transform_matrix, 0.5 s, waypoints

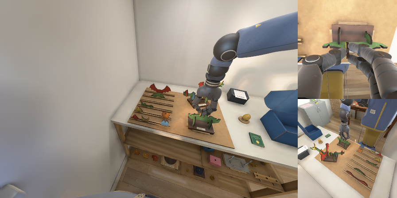R 625 -162 142, -1 -7 -100, -3 -100 7, 0, tips 0 -11 175, 15 10 178, -15 11 177. Base. Camera 137 20 580, 73 23 -64, 29 -96 0
matrix: 1.000 -0.027 -0.011 0.625 -0.027 -0.998 -0.065 -0.162 -0.009 0.065 -0.998 0.142; gripper: 0.000; thumb: 0.000 -0.011 0.175; index: 0.015 0.010 0.178; middle: -0.015 0.011 0.177
base: 0.000 0.000 0.000

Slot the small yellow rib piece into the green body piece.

matrix: 1.000 -0.027 -0.010 0.626 -0.027 -0.998 -0.065 -0.162 -0.009 0.065 -0.998 0.130; thumb: 0.000 0.016 0.160; index: 0.015 -0.013 0.167; middle: -0.015 -0.010 0.166
